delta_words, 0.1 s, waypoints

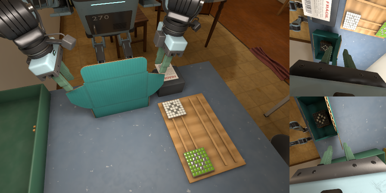R -229 380 331, 20 98 1, 20 -3 -98, 35. L 61 374 408, -19 98 -8, 27 -3 -96, 35. Base. Camera 1404, 1 81 59, 100 -2 0

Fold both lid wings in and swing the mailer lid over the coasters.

R down 23 away 1 tipaway 0 L down 18 near 5 ccw 1 close 7 B500500500
